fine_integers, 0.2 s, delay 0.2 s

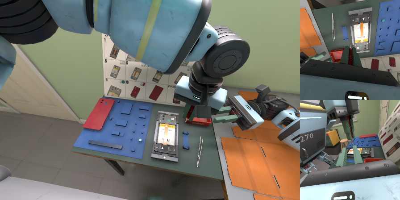R 470 -170 111, -32 95 0, 95 32 0, 20. L 446 -78 129, 0 1 -100, 38 93 1, 10. Base. Head 9 49. Camera 223 11 439, 65 10 -75, 15 -99 0
46988,-17015,11104,-9636,-13477,-9632,1965,44628,-7771,12903,6059,30823,204,997,0,0,0,1520,8487

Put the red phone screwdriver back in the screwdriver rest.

44747,-10460,11120,-9634,-13455,-9639,1965,44114,-8102,13583,-3675,31131,165,0,-7,5,0,1528,8481
